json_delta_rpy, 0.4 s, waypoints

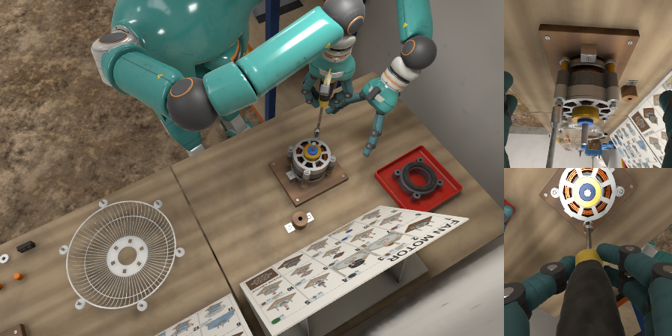R 472 47 255, 0 1 -100, -84 -54 -1, 15, tips 0 -17 145, 12 15 146, -12 16 146. L 527 108 133, -13 -56 -82, 97 -24 1, 126, tips 0 75 146, 12 -74 147, -12 -74 147. Base. Camera 762 -419 930, -36 30 -88, 68 73 -3

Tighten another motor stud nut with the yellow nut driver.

{"right": {"position": {"x": -0.1, "y": 0.0, "z": 0.8}, "rotation": {"roll": 0.0, "pitch": -0.1, "yaw": 3.0}, "grip": 0.00, "thumb": {"thumb_x": 0.0, "thumb_y": 19.9, "thumb_z": -8.9}, "index": {"index_x": 0.0, "index_y": -16.0, "index_z": -7.0}, "middle": {"middle_x": 0.0, "middle_y": -14.1, "middle_z": -5.9}}, "left": {"position": {"x": -0.1, "y": 0.0, "z": 0.2}, "thumb": {"thumb_x": 0.0, "thumb_y": 0.7, "thumb_z": 0.1}, "index": {"index_x": 0.0, "index_y": 1.0, "index_z": -0.3}, "middle": {"middle_x": 0.0, "middle_y": 0.9, "middle_z": -0.4}}, "base": {"forward": 0.0, "left": -0.1, "turn_left": 0.0}}
